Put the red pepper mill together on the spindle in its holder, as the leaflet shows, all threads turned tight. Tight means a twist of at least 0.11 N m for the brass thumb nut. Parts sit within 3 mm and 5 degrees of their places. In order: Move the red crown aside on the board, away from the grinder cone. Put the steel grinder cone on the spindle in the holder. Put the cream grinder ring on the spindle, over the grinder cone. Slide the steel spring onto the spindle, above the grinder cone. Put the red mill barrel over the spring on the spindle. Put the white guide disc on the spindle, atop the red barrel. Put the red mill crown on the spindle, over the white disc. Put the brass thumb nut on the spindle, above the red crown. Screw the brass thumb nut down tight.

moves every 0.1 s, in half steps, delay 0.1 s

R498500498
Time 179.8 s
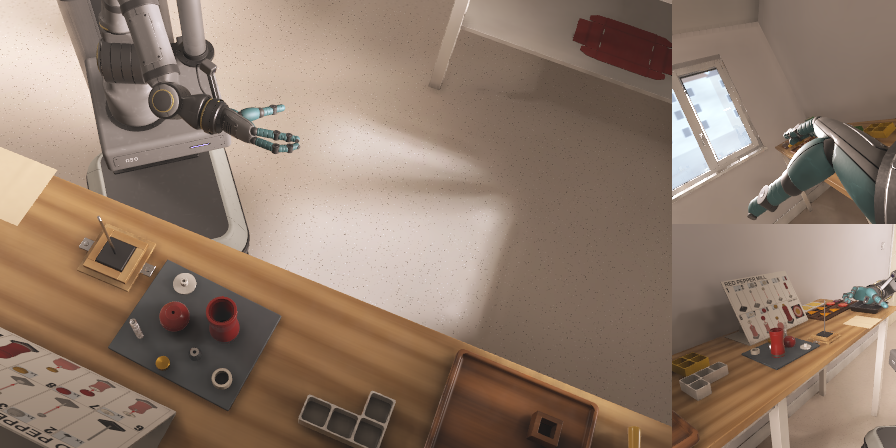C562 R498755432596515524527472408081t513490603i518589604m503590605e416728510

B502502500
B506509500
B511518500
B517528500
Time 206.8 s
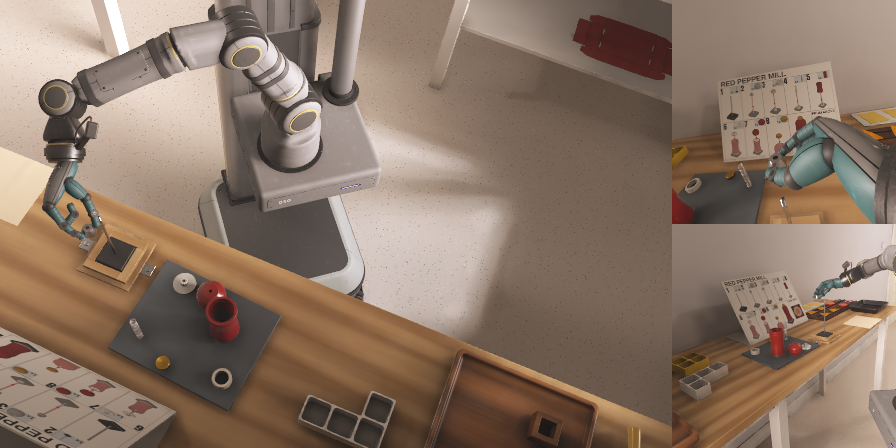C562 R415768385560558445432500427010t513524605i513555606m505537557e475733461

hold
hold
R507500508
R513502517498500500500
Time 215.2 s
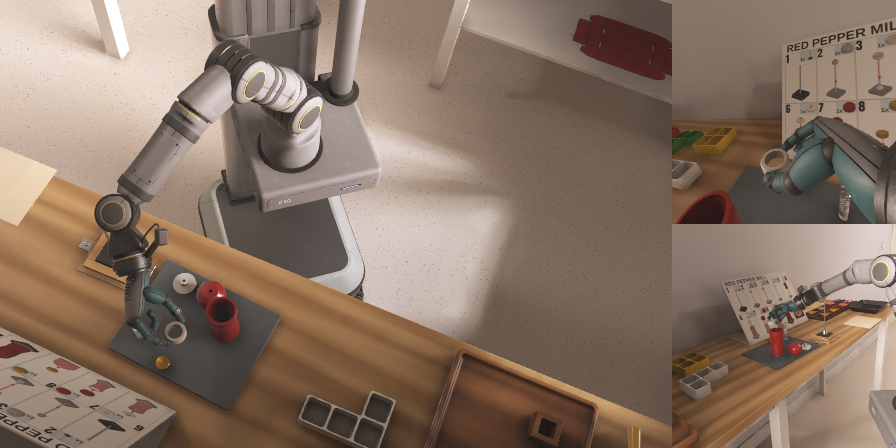C562 R451784348572557462453500412019t513518604i513561605m505537554e476737447

R405450585500520500500
R407454588500520500500
R408456590500520500500
R410460593500520500500
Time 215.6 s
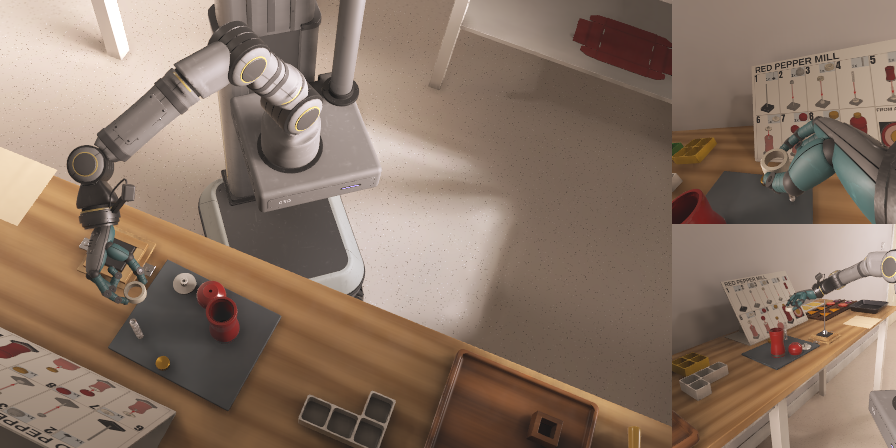C562 R434775362567557453443500418019t513518604i513561605m505538553e476734454

R416462592500520500500
R429470580500514500500
R446478566500510500500
R469488540
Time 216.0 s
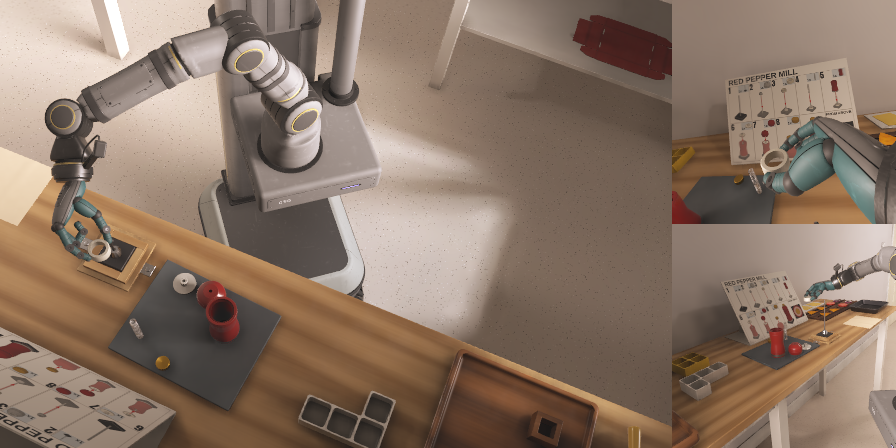C562 R418768379561557445433500426019t513518604i513561605m505538553e475733459

hold
hold
hold
hold
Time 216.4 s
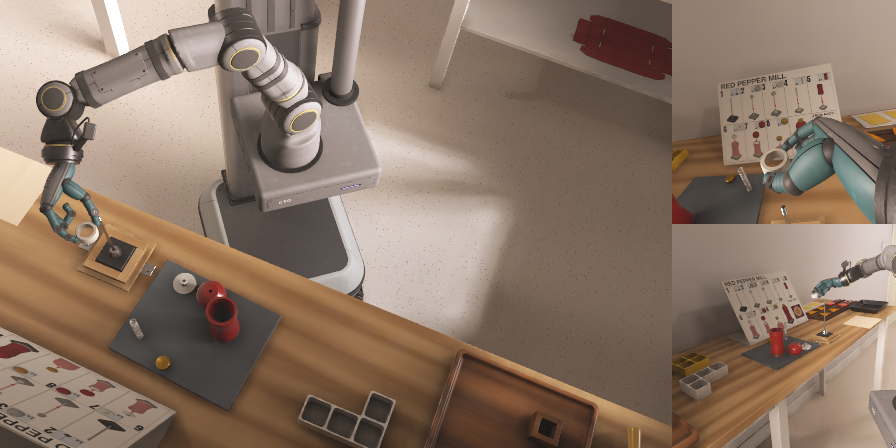C562 R415767383560557444432500427019t513518604i513561605m505538553e475733460

R505500515
R509502533
R513502552500500498500
R515506554
R509518541
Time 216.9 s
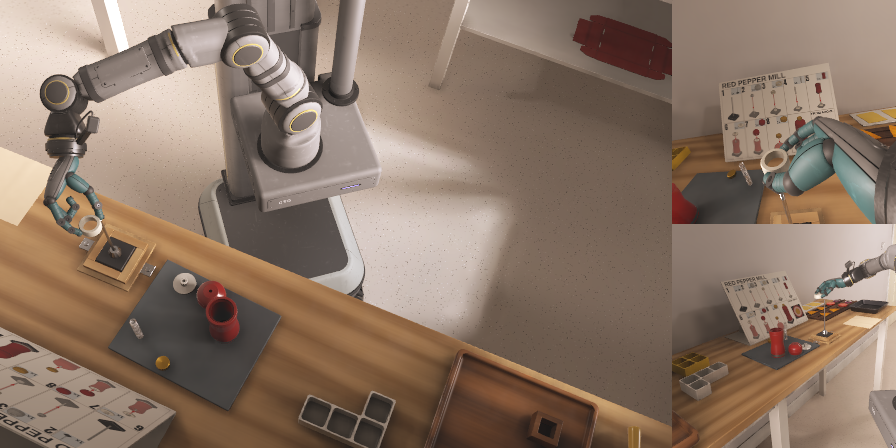C562 R417767389560557444432500427019t513518604i513561605m505538553e478731463

R505536522
R501562504
R500584500
R500598498
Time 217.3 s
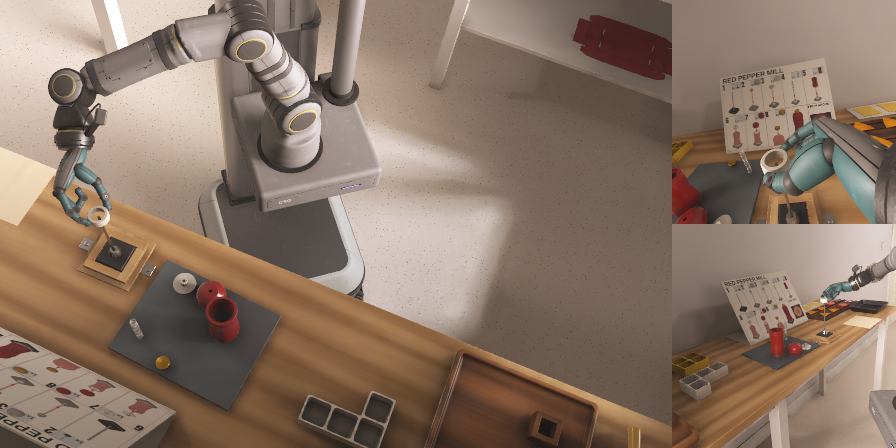C562 R417773393560557444432500427019t513518604i513561605m505538553e478731463

R500602498
R500602498
R500598498e461520491
R500584500500500500500
